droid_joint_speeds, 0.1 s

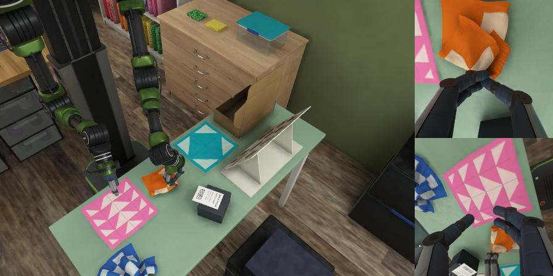R joints -1 -6 116 -18 -63 -158, 517 -253 159, 16 -6 -99, -93 34 -17, 32, tips 0 -25 145, 12 24 147, -12 24 146. L joints -29 37 42 -29 -93 -64, 596 -26 55, -2 -14 -99, 9 99 -14, 0, tips 0 3 141, 12 -1 142, -12 -8 145. Torso joints 723. Base. Camera 1191 -434 1204, -45 46 -77, 70 71 2

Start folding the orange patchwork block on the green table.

[0.00, 0.00, 0.00, 0.00, 0.00, 0.00, 0.75, 0.000, 0.000, 0.000, 0.000, 0.000, 0.000, 0.000, 0.000, 0.000, 0.01, 0.02, -0.04, 0.00, 0.02, 0.00, 1.00, 0.000, 0.104, 0.061, 0.000, -0.089, 0.041, 0.000, -0.085, 0.045, 0.000, 0.000, 0.000, 0.00]
